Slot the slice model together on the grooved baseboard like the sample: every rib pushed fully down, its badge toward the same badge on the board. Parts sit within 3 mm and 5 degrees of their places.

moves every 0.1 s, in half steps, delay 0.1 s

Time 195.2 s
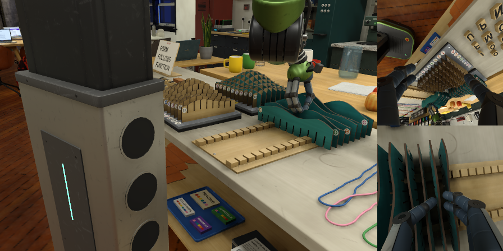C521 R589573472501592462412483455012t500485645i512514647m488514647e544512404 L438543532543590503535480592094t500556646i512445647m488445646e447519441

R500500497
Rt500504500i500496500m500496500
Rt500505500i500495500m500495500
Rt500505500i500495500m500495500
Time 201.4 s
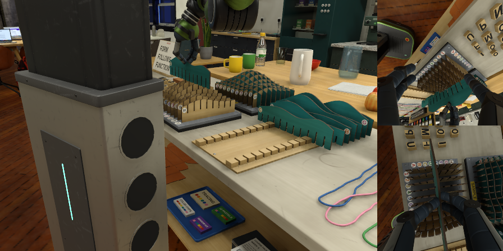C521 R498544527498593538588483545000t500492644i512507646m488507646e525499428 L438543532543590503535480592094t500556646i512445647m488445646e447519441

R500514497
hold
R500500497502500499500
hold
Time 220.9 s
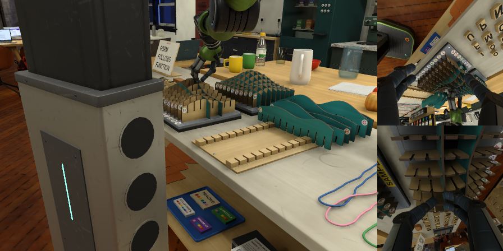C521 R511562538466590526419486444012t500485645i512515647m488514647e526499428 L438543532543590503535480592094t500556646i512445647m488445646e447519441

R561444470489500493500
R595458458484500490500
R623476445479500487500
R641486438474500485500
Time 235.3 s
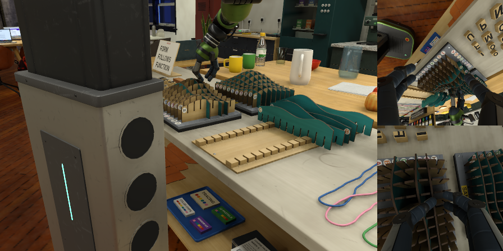C521 R516562541497592540588484544013t500484646i512514647m488514647e533484444 L437543532543590503535480592094t500556646i512445647m488445646e447519441

R506428482499492498500
R520424449495472497500
R542432419491452492500
R572458409494436487500
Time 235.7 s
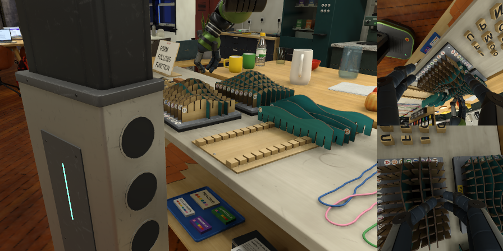C521 R518552537495592538584483551011t500485645i512514647m488514647e533488440 L438543532543590503535480592094t500556646i512445647m488445646e447519441

R598480421502428480500t500499501
R620498450511426473500
R633504478519428466500
R637506493521428462500
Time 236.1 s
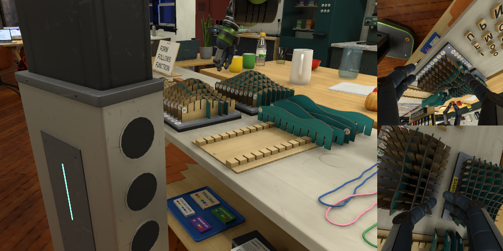C521 R533549526491592538556473579012t500484646i512514647m488514647e538495433 L438543532543590503535480592094t500556646i512445647m488445646e447519441

R636504491518428459500
R632504481510428458500
R632504468501428457500
R631504454490426459500
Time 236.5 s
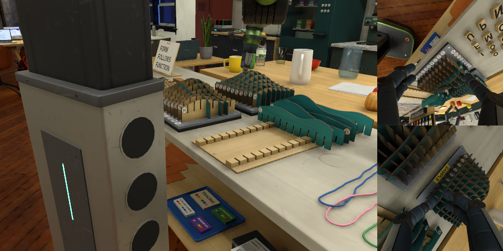C521 R558549525495590543507457590012t500484646i512514647m488514647e545495431 L437543532543590503535480592094t500556646i512445647m488445646e447519441

R628502441482426463500
R625502422475426466500
R622502409470426470500
R619504402470426476500
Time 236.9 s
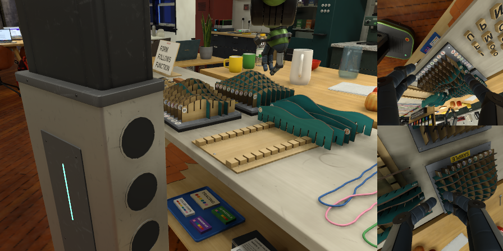C521 R576550516497594533467468589012t500484646i512514647m488514647e549496430 L438543532543590503535480592094t500556646i512445647m488445646e447519441

R614504406476424481500
R607508422489422483500
R597510445503420482500
R585514458513418484500
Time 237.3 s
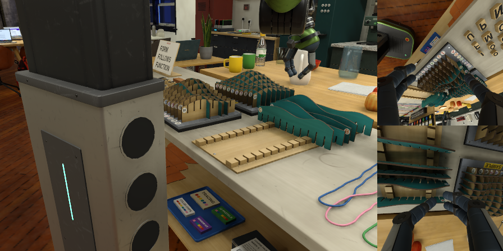C521 R595551501496598521430482569012t500484646i512514647m488514647e553500423 L438543532543590503535480592094t500556646i512445647m488445646e447519441

R570514465517418486500
R556514464519418489500
R542512463522418492500
R527512460523420494500
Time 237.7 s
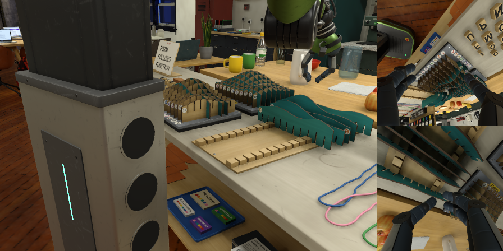C521 R607554496490596528404484522012t500484646i512514647m488514647e554508409 L438543532543590503535480592094t500556646i512445647m488445646e447519441

R515510459524420498500
R504510458524420501500
R498510457523420502500
R491522458521424503500
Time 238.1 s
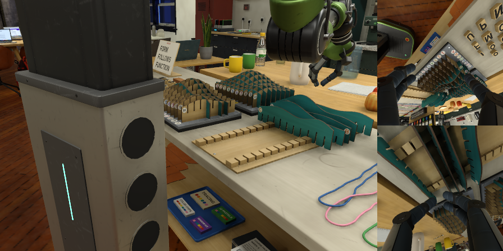C521 R608555490478592532403483481012t500484646i512514647m488514647e554512400 L438543532543590503535480592094t500556646i512445647m488445646e447519441

R488536461518432506500
R489550471512450505500
R492556481508470504500
R495548491504486502500
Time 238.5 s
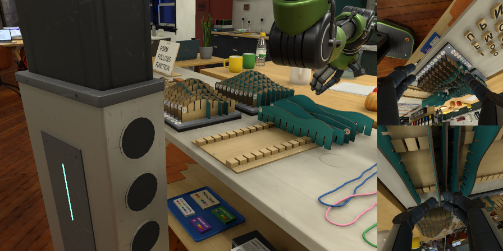C521 R607561484464588530417484446012t500484646i512514647m488514647e554514394 L438543532543590503535480592094t500556646i512445647m488445646e447519441

R498536494
hold
R499508498
hold
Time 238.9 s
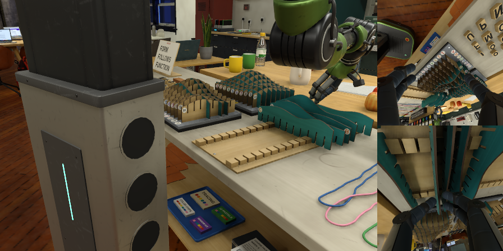C521 R606567484462588530419485443012t500484646i512514647m488514647e554514394 L438543532543590503535480592094t500556646i512445647m488445646e447519441

hold
hold
R500508497
R497518497
R497526497
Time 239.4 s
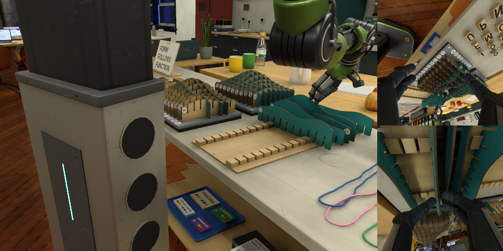C521 R606568484462588530419485443012t500484646i512514647m488514647e554514394 L438543532543590503535480592094t500556646i512445647m488445646e447519441

R497526497
R499520498
R500514497t500505500i500496500m500496500
Rt500506500i500495500m500495500
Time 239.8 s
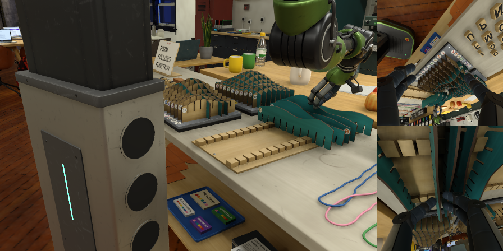C521 R606572484462588529419484443012t500484646i512514647m488514647e554514394 L438543532543590503535480592094t500556646i512445647m488445646e447519441

Rt500506500i500495500m500495500
Rt500506500i500495500m500495500
R499498498t500503500i500495500m500495500
R499490498t500506497i500496498m500496498
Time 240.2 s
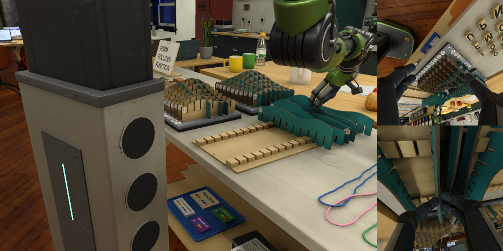C521 R606573484462588530419485443002t500490646i512509647m488509647e555514394 L438543532543590503535480592094t500556646i512445647m488445646e447519441

R499478498t500516491i500489494m500489494
R499458498t500525484i500482490m500482490
R499440498t500527483i500479489m500479489
R500416497t500525484
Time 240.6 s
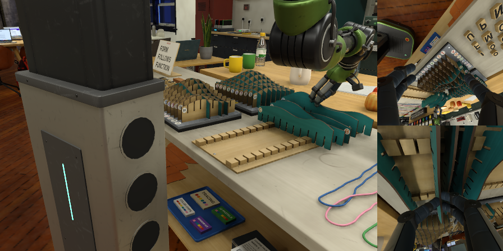C521 R606568484462588530419485443000t500493644i512508646m488508646e554514393 L438543532543590503535480592094t500556646i512445647m488445646e447519441

R500394497t500524485m500479489
R500368497
R494352499
R468356511
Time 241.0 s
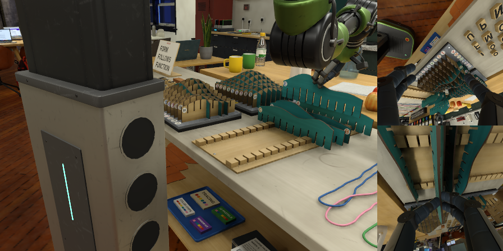C521 R606551484463588530419485443000t500493644i512508646m488508646e555514394 L438543532543590503535480592094t500556646i512445647m488445646e447519441

R434374526
R394414544
R367452556
R349484563
